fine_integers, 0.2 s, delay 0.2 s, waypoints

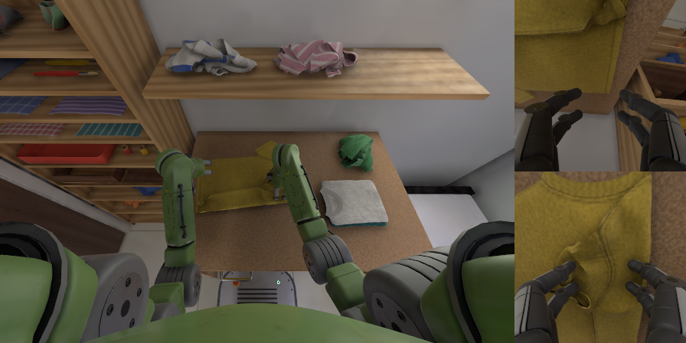R 485 -88 821, 8 1 -100, -99 -12 -8, 74, tips 18 -42 146, 18 48 146, -18 47 146, -18 -42 147. L 512 235 923, 52 6 -85, -12 99 0, 54, tips 18 35 147, 18 -35 147, -18 -35 146, -18 35 146. Base. Head 0 57. Camera 102 0 1547, 54 0 -84, 0 -100 0
48472,-8795,82116,-23040,20375,-832,7391,1826,-4232,14647,1842,4759,14572,-1842,4728,14576,-1842,-4205,14660,51220,23548,92315,-1551,25858,435,5441,1843,3522,14668,1842,-3519,14660,-1842,-3508,14637,-1842,3493,14643,0,0,0,-8,10001

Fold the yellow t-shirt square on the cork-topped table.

48989,-8815,81962,-22962,20330,-984,8787,1825,-4760,14648,1842,5602,14588,-1842,5568,14592,-1842,-4815,14662,51222,23522,92347,-1550,25855,438,5472,1843,3532,14671,1842,-3553,14664,-1842,-3481,14642,-1842,3517,14646,-51,-65,-1,-5,10000
